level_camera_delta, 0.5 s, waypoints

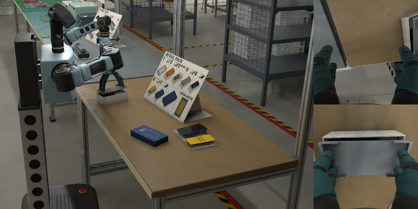R -247 878 2417, 9 99 -5, 83 -5 56, 112, tips 18 -65 131, 19 64 132, -19 64 132, -19 -64 131. L -303 765 2617, 0 100 0, 22 0 -97, 112, tips 19 66 131, 19 -66 131, -19 -66 131, -19 66 131. Base. Camera 962, 0 38 93, 100 -1 0

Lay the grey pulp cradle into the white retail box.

R500506501501500500500t500483492i500526485m500525486r500478489 L500500500 B500500500
